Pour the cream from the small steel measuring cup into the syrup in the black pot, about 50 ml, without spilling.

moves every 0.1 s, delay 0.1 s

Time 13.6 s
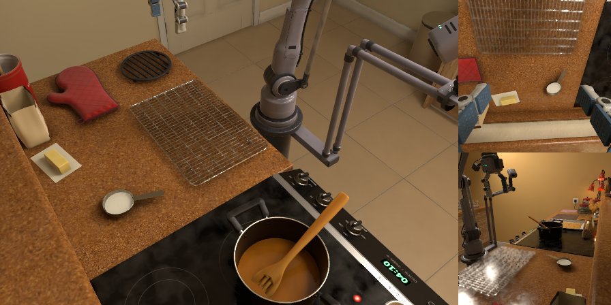C547 R461628471497599487560491420106

hold
R500500500500491501500
R500500500501477503500
R500500500502463505500
R500500500502453506500
R500500500502448506500
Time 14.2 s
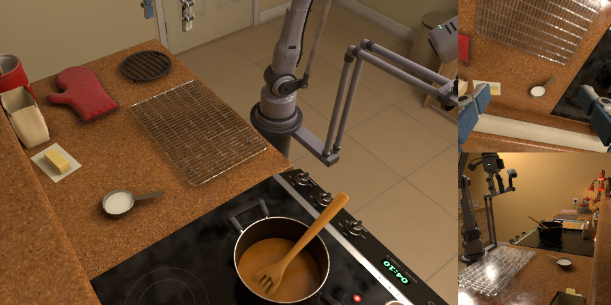C547 R461628470497599487592498461106

R500500500502447507500
R500500500502447507500
R500500500502447507500
R500500500502451506500
R500500500502458505500
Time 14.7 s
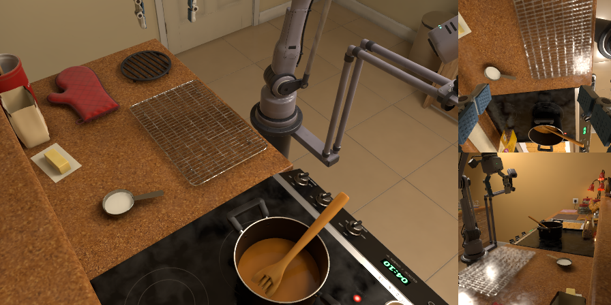C547 R461628470497599487582510556106

R498503496502468505500
R496507491501477506500
R493512483501482506500
R489518476502484507500
R487523471501484507500
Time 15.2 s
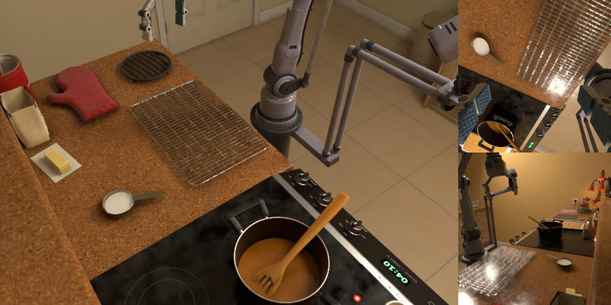C547 R458634463491599487547515587106

R486525468501483506500
R486527467501483506500
R487528468501484506500
R487529469501484507500
R487529469501484507500
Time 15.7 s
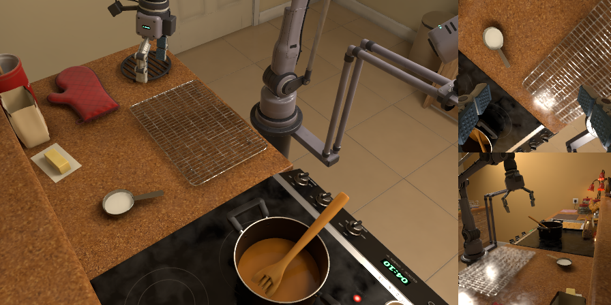C547 R451649446483598486516517597106

R488529469501484506500
R488530470501483506500
R488531471501483506500
R488531472501484506500
R488532472501484506500
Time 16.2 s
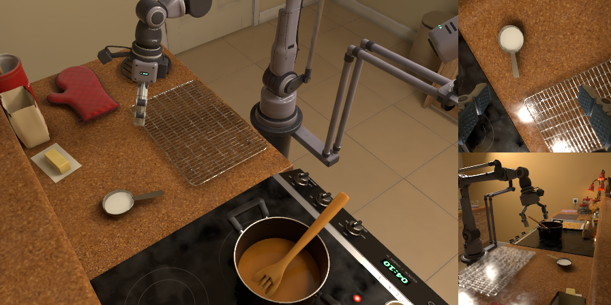C547 R444667429477596482482514597106

R488532472501484506500
R488533473501483506500
R488534474501483507500
R489534476501484507500
R489533478501484506500
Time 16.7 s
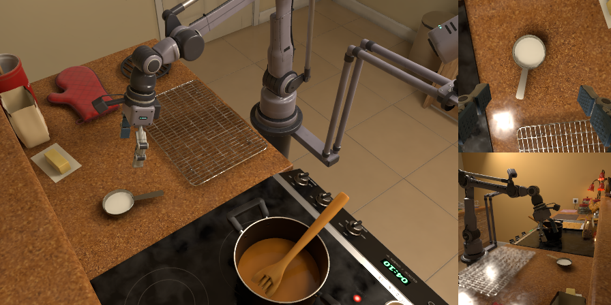C547 R438685415472593476451508587106

R490530482501484506500
R491527486501485506500
R493522490501487505500
R495515493501490503500
R497508497500494502500
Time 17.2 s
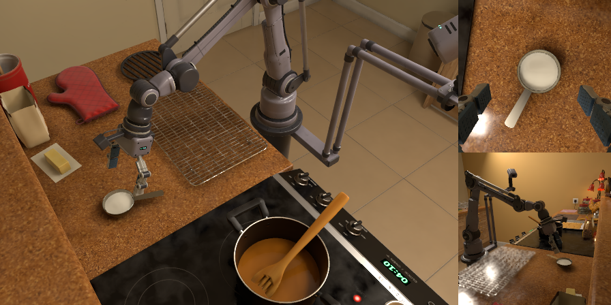C547 R433699407470591470430500571106

R499504499
R500501500
hold
hold
R498503500
R496508500500500500496
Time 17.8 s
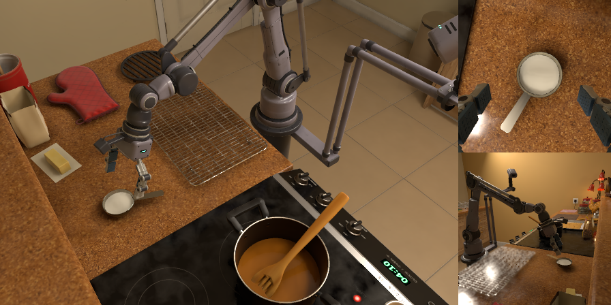C547 R432700407470590469428500570106

R493516499
R490524496500500500494
R490526495
R492523495500500500494
R494516495
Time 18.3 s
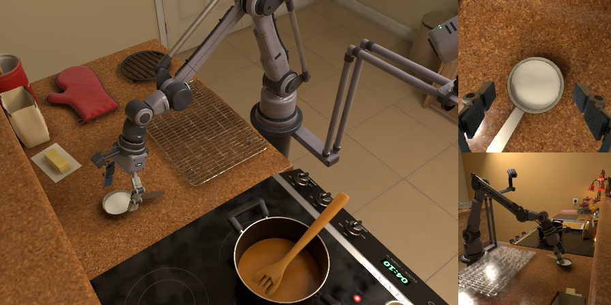C547 R428712405470590469428500569090

R496510496
R498506498
hold
hold
R500500500500500500490
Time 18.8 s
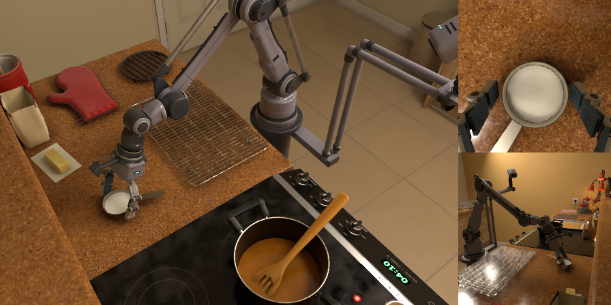C547 R427715404470590469428500569091

hold
hold
hold
R500500500500500500485
hold
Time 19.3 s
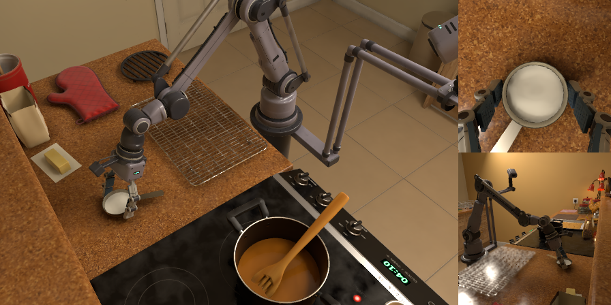C547 R427715404470590469428500569078

hold
hold
hold
hold
hold
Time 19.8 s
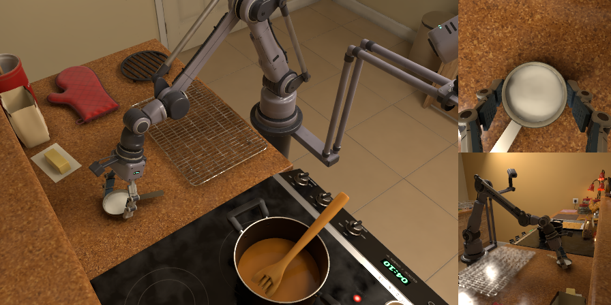C547 R427715404470590469428500569077

R501496500
R502491500
R503482499
R505473498
R510464496500501500500
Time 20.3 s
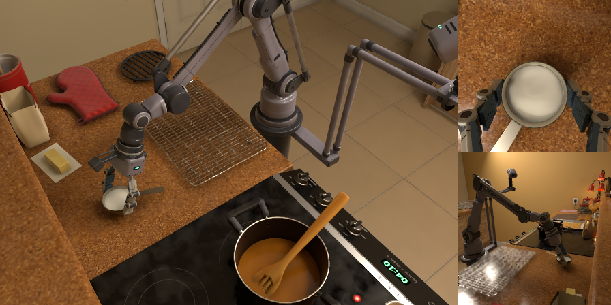C547 R428707404470590469428500569077

R516459494
R523457491500501500500
R529459489500501500500
R535462487500502500500
R539467485
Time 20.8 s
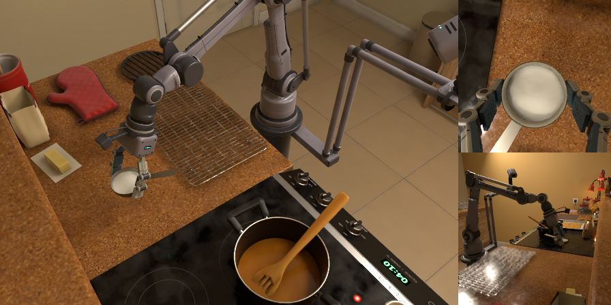C547 R442685398469590470430500572077

R543473484499501500500
R545477484499501500500
R546482483
R548486482500501500500
R550489481
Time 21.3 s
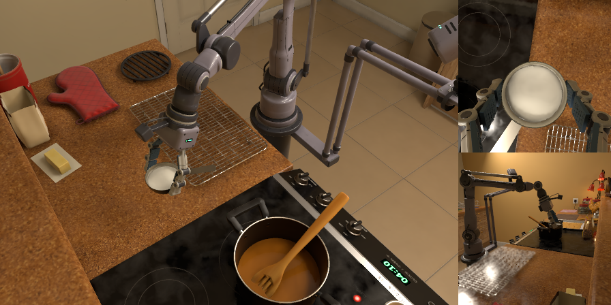C547 R467673389468590471432499573077

R550492481500501500500
R550496481
R550498481499501499500
R551500481
R550502482500501499500
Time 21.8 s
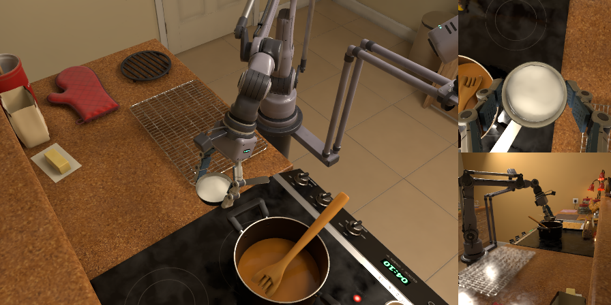C547 R495670379467590471433500575077

R550505482
R549507482500501500500
R548508483500501500500
R544509484500501499500
R536509487
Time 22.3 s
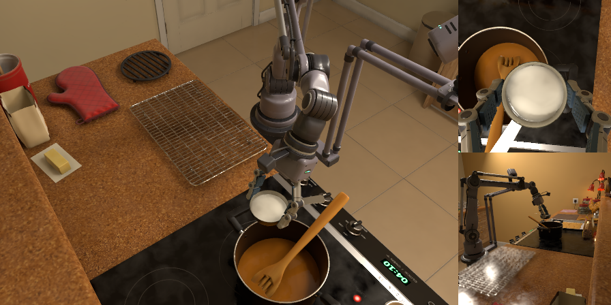C547 R522674370467590472435499576077

R528508489
R519505493
R511503496
R505501498
R501500499500501500500
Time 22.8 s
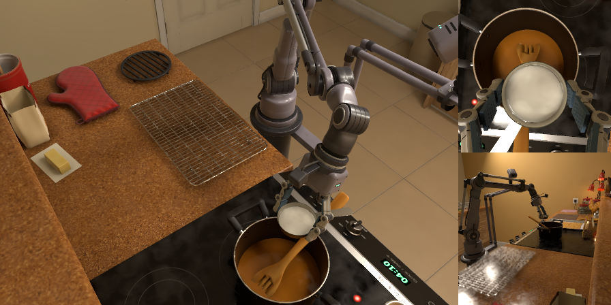C547 R531677366467590473435500576077

R500500500
hold
hold
R500501501501500496500
R500503501503500491500
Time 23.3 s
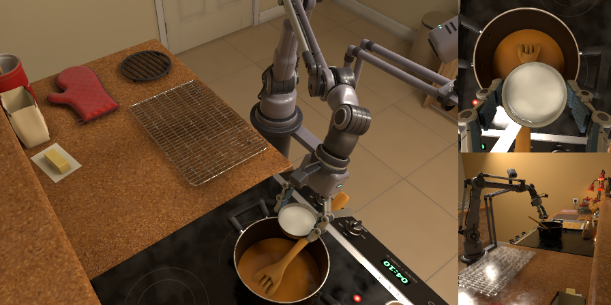C547 R531677367469591473436501577077

R500504502504501489500
R500504502504502489500
R500504502503503490500
R501503502503503491500
R500502501503503492500
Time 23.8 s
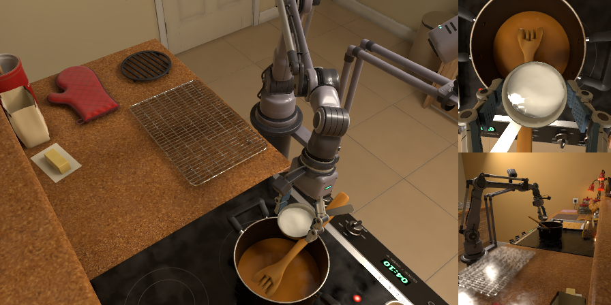C547 R532679368487597481440508580077

R500502500502503492500
R500502500502503492500
R500501499502503492500
R499501499502504492500
R499501499502504492500
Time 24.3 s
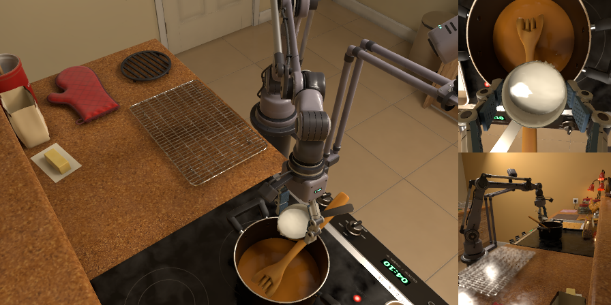C547 R531680367501599485447513584077

R499501499502504492500
R499500498502504492500
R499500498502504492500
R499500499501504491500
R499500499501504491500
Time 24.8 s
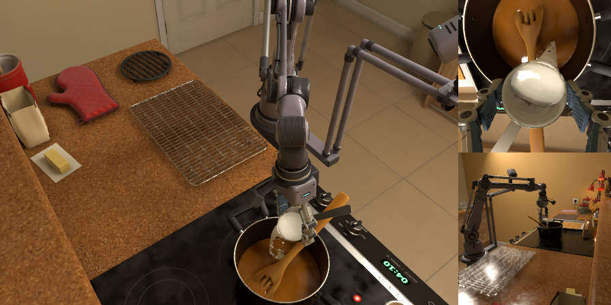C547 R531681366515598488456518588077

R498500499501504491500
R498500499502504490500
R497499499502505489500
R497499498501505487500
R497498499501504486500
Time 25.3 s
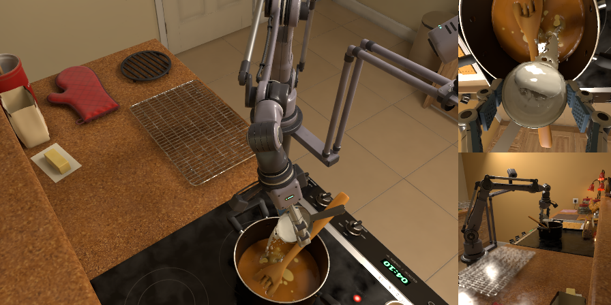C547 R530680366534593488468523592077

R496498499501504484500
R496498499501503483500
R495497499501502482500
R495497500501501482500
R495497500500500482500
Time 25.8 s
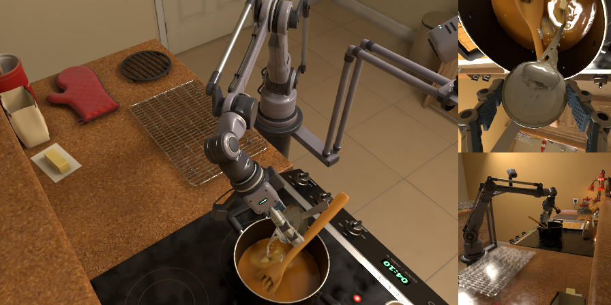C547 R527679365562578488481530594077

R495498499500500482500
R494498500501500482500
R494498500501500482500
R494499500501500482500
R495500500501500483500
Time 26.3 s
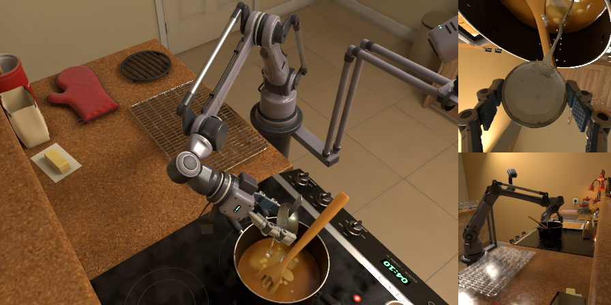C547 R524677365585552488493533594077

R496500500500500486500
R497500500500500490500
R498500500500500494500
hold
hold
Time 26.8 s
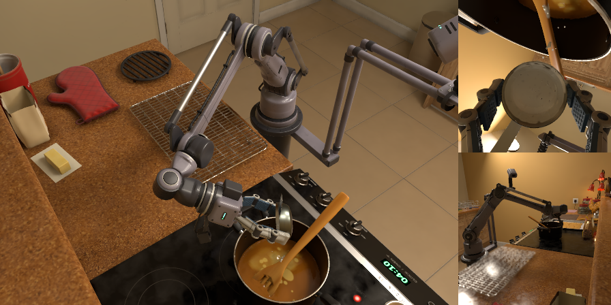C547 R523677365592537488498534594077

hold
R500500499499499505500
R500500499498498510500
R500500500497497514500
R499499501496496517500
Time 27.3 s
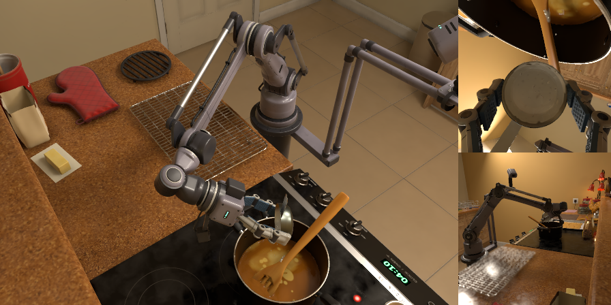C547 R523678365587549490491536593077

R495499502495496518500
R491499504495496518500
R482498508496497518500
R472498511496497518500
R461497515495496518500
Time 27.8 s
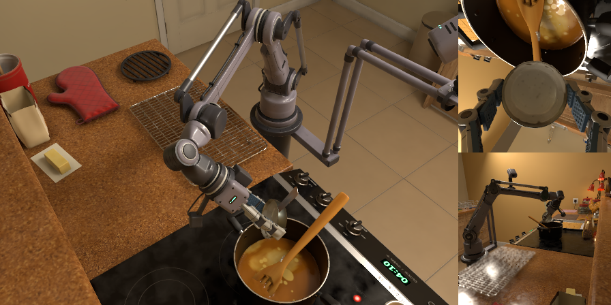C547 R515677368566574490472537588077

R453497519496496518500
R450498521496497518500
R449499522496496518500
R448501521496496518500
R448502521496496518500
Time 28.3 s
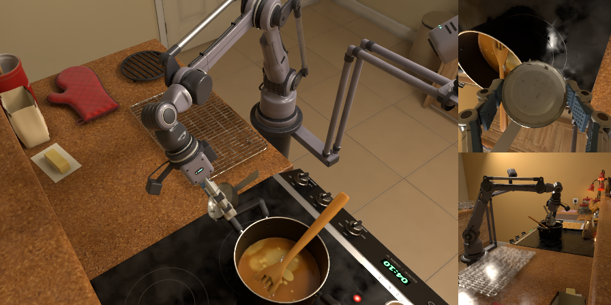C547 R487676379538591486453532582077

R449504521495496519500
R449506521495496519500
R448509521496497518500
R449511521496497518500
R451514521496496519500
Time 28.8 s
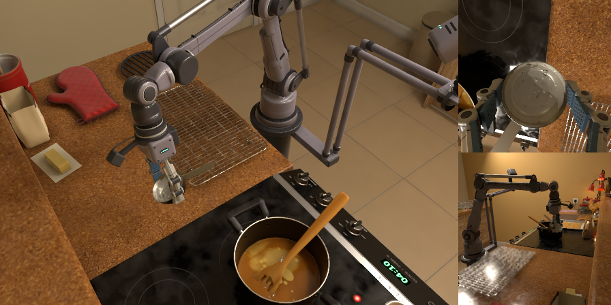C547 R459680391506598479438520576077

R451518520496496519500
R454523519496497518500
R457528517496497517500
R463534515496497515500
R469539513497498512500
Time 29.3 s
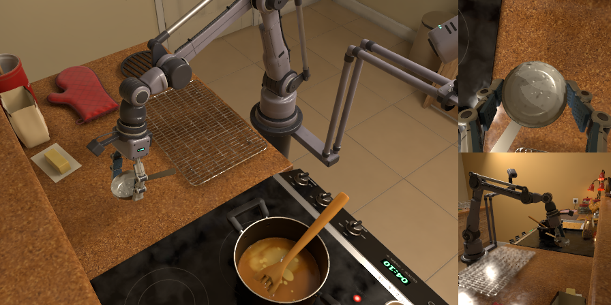C547 R434694401476593471429504570077

R478540510498499507500
R486537506499499503500
R493529503
R497522501
R499514500
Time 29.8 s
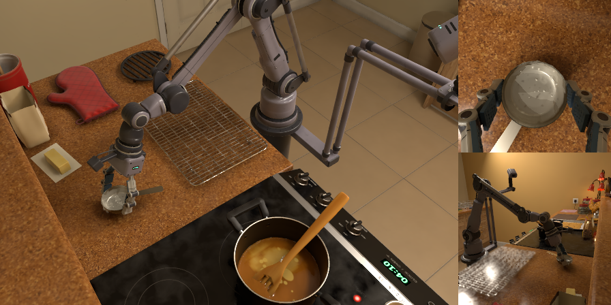C547 R427713404470590468428500569077

R500509500
hold
R500501500
hold
hold
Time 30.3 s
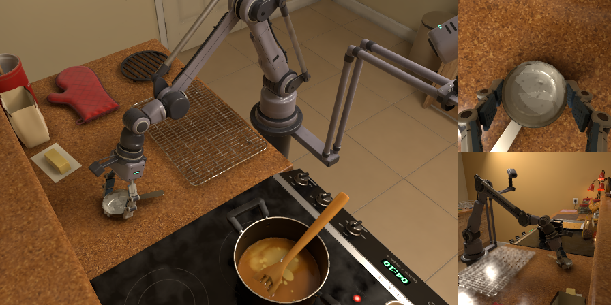C547 R427715404470590469428500569077

hold
R500500500500500500519
hold
hold
hold
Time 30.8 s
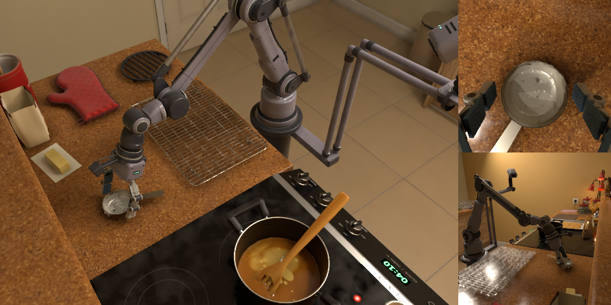C547 R427715404470590469428500569096

R501496501500500500510
R503489504
R507478507
R510465510
R511457512
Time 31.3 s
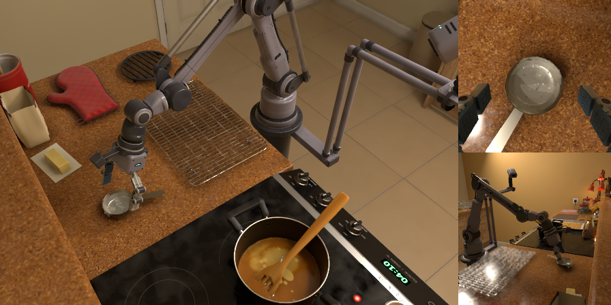C547 R430705407470590469428500569106

R511456512
R510461509
R506472506
R503484503
hold
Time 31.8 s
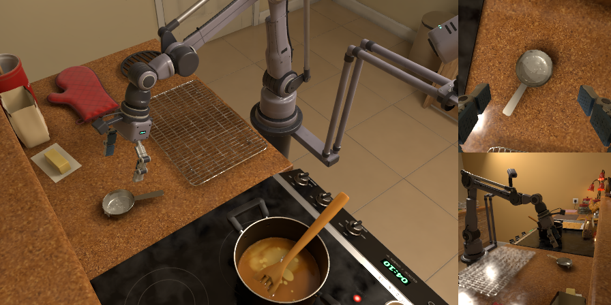C547 R434687411470590469428500569106

R500499500
R500500500
hold
hold
hold
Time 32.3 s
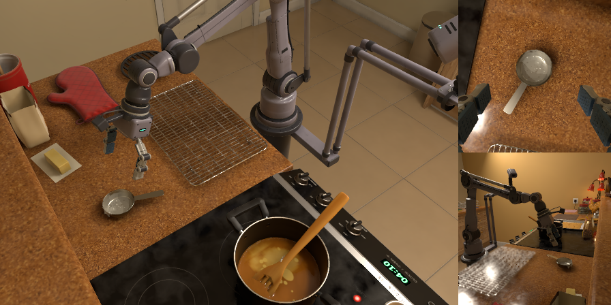C547 R434687411470590469428500569106

hold
hold
hold
hold
hold
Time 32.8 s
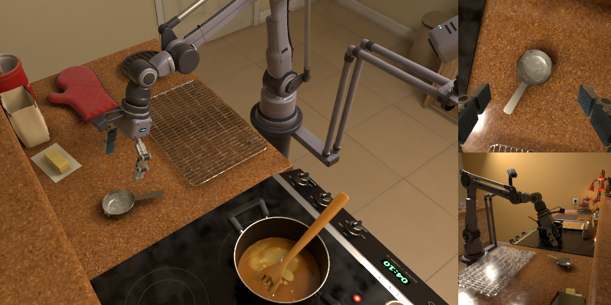C547 R434687411470590469428500569106

hold
hold
hold
hold
hold
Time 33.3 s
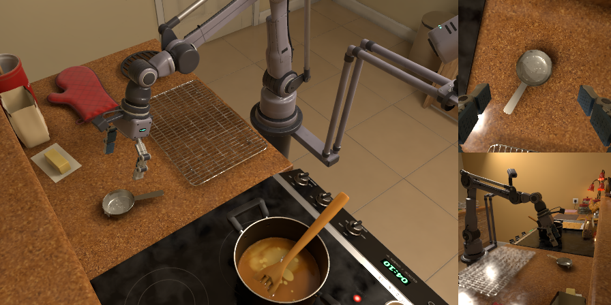C547 R434687411470590469428500569106

done
